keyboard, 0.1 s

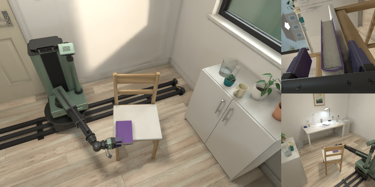R -91 1393 759, 96 4 26, -4 100 -1, 75. Base. Camera 1870, 4 73 68, 100 -6 0

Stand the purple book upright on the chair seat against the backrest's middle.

-
